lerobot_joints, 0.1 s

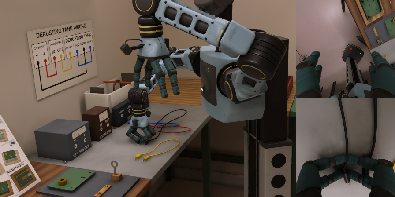R joints 73 78 -101 126 70 -71 -92, 348 -293 -8, 0 0 -100, -80 60 0, 0, tips 19 -6 108, 19 9 108, -19 12 108, -19 -12 108. L joints 169 64 -134 99 -56 115 -35, 362 360 408, 0 0 -100, 43 -90 0, 112, tips 19 66 131, 19 -66 131, -19 -66 131, -19 66 131. Torso joints 683. Base. Camera 506 1359 664, -12 -96 -27, -99 14 -7
{"right_j1.pos": 73.2, "right_j2.pos": 78.1, "right_j3.pos": -100.6, "right_j4.pos": 126.1, "right_j5.pos": 70.2, "right_j6.pos": -70.6, "right_j7.pos": -91.6, "right_grip.pos": 0, "right_thumb_x.pos": 18.6, "right_thumb_y.pos": -5.6, "right_thumb_z.pos": 108.4, "right_index_x.pos": 18.6, "right_index_y.pos": 9.0, "right_index_z.pos": 108.2, "right_middle_x.pos": -18.6, "right_middle_y.pos": 11.8, "right_middle_z.pos": 107.9, "right_ring_x.pos": -18.6, "right_ring_y.pos": -12.4, "right_ring_z.pos": 108.1, "left_j1.pos": 168.9, "left_j2.pos": 63.6, "left_j3.pos": -134.0, "left_j4.pos": 98.7, "left_j5.pos": -56.1, "left_j6.pos": 115.4, "left_j7.pos": -34.8, "left_grip.pos": 100, "left_thumb_x.pos": 18.6, "left_thumb_y.pos": 66.1, "left_thumb_z.pos": 131.0, "left_index_x.pos": 18.6, "left_index_y.pos": -66.1, "left_index_z.pos": 131.0, "left_middle_x.pos": -18.6, "left_middle_y.pos": -66.1, "left_middle_z.pos": 131.0, "left_ring_x.pos": -18.6, "left_ring_y.pos": 66.1, "left_ring_z.pos": 131.0, "t1.pos": 683.2, "forward.pos": 0.0, "left.pos": 0.0, "turn_left.pos": 0.0}

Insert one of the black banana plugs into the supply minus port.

{"right_j1.pos": 73.1, "right_j2.pos": 78.2, "right_j3.pos": -100.6, "right_j4.pos": 126.1, "right_j5.pos": 70.1, "right_j6.pos": -70.4, "right_j7.pos": -91.7, "right_grip.pos": 0, "right_thumb_x.pos": 18.6, "right_thumb_y.pos": -2.3, "right_thumb_z.pos": 106.4, "right_index_x.pos": 18.6, "right_index_y.pos": 2.6, "right_index_z.pos": 104.8, "right_middle_x.pos": -18.6, "right_middle_y.pos": 6.2, "right_middle_z.pos": 104.6, "right_ring_x.pos": -18.6, "right_ring_y.pos": -6.5, "right_ring_z.pos": 104.7, "left_j1.pos": 168.9, "left_j2.pos": 63.6, "left_j3.pos": -134.0, "left_j4.pos": 98.7, "left_j5.pos": -56.0, "left_j6.pos": 115.4, "left_j7.pos": -34.8, "left_grip.pos": 100, "left_thumb_x.pos": 18.6, "left_thumb_y.pos": 66.1, "left_thumb_z.pos": 131.0, "left_index_x.pos": 18.6, "left_index_y.pos": -66.1, "left_index_z.pos": 131.0, "left_middle_x.pos": -18.6, "left_middle_y.pos": -66.1, "left_middle_z.pos": 131.0, "left_ring_x.pos": -18.6, "left_ring_y.pos": 66.1, "left_ring_z.pos": 131.0, "t1.pos": 683.1, "forward.pos": -0.3, "left.pos": 0.0, "turn_left.pos": 0.0}
